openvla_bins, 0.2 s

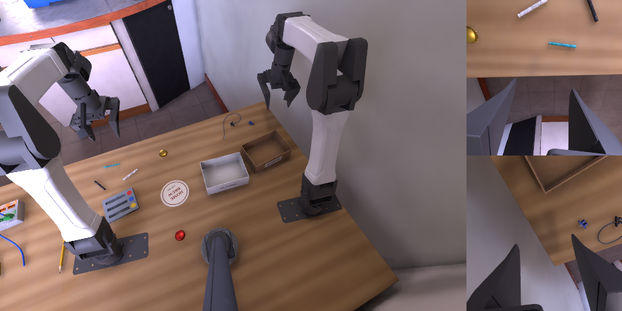R 161 -178 725, 0 56 83, -98 15 -10, 73. L -414 -62 657, 1 54 84, -98 16 -10, 75. Camera 632, 0 -54 -84

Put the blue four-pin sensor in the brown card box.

121 128 130 128 139 144 211 128 128 128 128 128 128 255
